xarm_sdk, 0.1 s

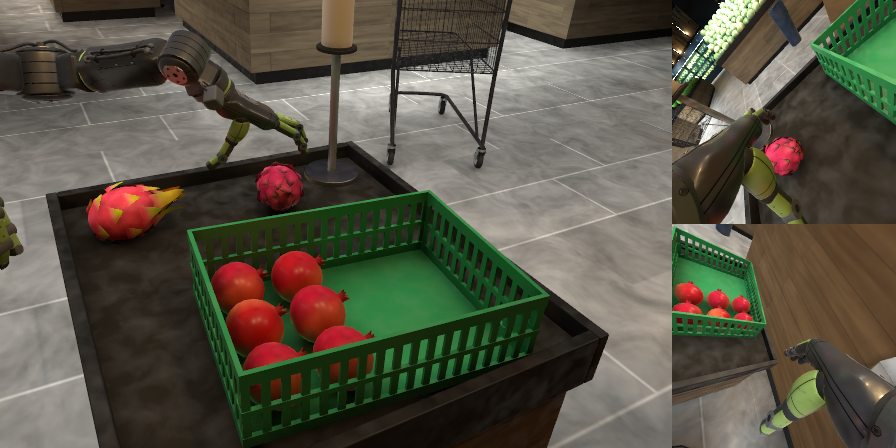R 466 30 276, 0 0 -100, 100 0 0, 96, tips 15 -12 123, 21 106 124, 4 106 125, -13 107 122, -28 104 102. L 525 560 123, -1 7 -100, -76 -65 -4, 96, tips 15 36 106, 21 -130 107, 4 -131 108, -13 -131 104, -31 -125 84. Camera 908 -287 563, -23 82 -52, 96 29 4
right.set_servo_cartesian([465.7, 30.4, 276.4, -179.9, 0.1, 90.0])
right.set_gripper_position(850)
right.move_thumb(14.9, -12.0, 123.1)
right.move_index(21.1, 105.6, 124.2)
right.move_middle(3.9, 106.3, 125.3)
right.move_ring(-12.6, 106.7, 121.6)
right.move_little(-28.2, 104.3, 102.2)
left.set_servo_cartesian([525.3, 560.1, 123.0, -177.9, 3.1, -49.6])
left.set_gripper_position(850)
left.move_thumb(14.7, 36.1, 105.9)
left.move_index(21.0, -129.6, 106.9)
left.move_middle(3.8, -130.5, 108.0)
left.move_ring(-12.7, -130.6, 104.2)
left.move_little(-30.8, -124.9, 83.6)

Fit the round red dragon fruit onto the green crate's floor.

right.set_servo_cartesian([465.7, 30.6, 276.2, -179.9, 0.1, 90.0])
left.set_servo_cartesian([534.0, 587.3, 124.5, -174.3, 5.8, -45.1])
left.move_thumb(14.1, 36.4, 106.2)
left.move_index(21.0, -129.2, 107.6)
left.move_middle(3.9, -130.5, 108.0)
left.move_ring(-12.6, -131.3, 104.7)
left.move_little(-31.0, -125.2, 82.9)
